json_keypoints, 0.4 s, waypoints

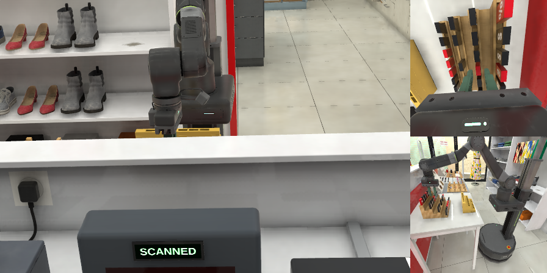R 729 21 145, 0 0 -100, 100 -3 0, 26. Base. Camera 2020 252 751, -91 -10 -40, -9 99 -5
{"arm": {"points": [729.7, 20.1, 265.2, 706.4, 21.3, 145.2, 752.6, 20.1, 145.1]}, "base": [0.0, 0.0, 0.000]}

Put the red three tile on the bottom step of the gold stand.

{"arm": {"points": [727.8, 20.1, 236.6, 704.4, 21.3, 116.6, 750.7, 20.0, 116.5]}, "base": [0.1, 0.1, -0.001]}
